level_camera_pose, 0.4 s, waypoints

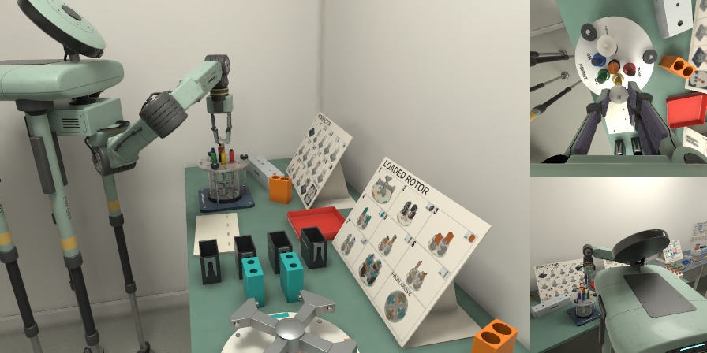R -161 368 1335, 0 100 0, 100 0 -3, 28. Base. Camera 624, -1 36 93, 100 3 0
R460592584500600500600500497028 B500500500

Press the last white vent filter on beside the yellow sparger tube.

R460596584500600500600500497020
